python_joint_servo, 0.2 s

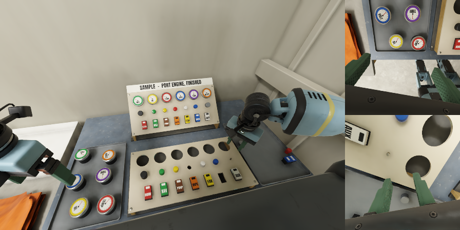R joints 98 70 -99 121 -98 80 -73, 368 -336 961, 0 0 -100, 82 57 0, 38. L joints 98 62 -66 139 105 -105 65, 286 250 1120, -1 0 -100, -24 -97 1, 110. Torso joints 501. Base. Head -11 44. Camera 117 -16 1430, 71 -14 -69, -20 -98 0
right.servo_j([1.702, 1.226, -1.729, 2.117, -1.712, 1.392, -1.272])
right.gripper.move(0.038)
left.servo_j([1.704, 1.086, -1.152, 2.425, 1.831, -1.824, 1.126])
left.gripper.move(0.110)
torso.move(0.501)
base.move(0.000, 0.000, 0.000)
head.move(-0.200, 0.762)

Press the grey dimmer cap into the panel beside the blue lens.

right.servo_j([1.687, 1.265, -1.708, 1.984, -1.692, 1.383, -1.249])
left.servo_j([1.703, 1.086, -1.153, 2.424, 1.830, -1.824, 1.125])
head.move(-0.200, 0.761)
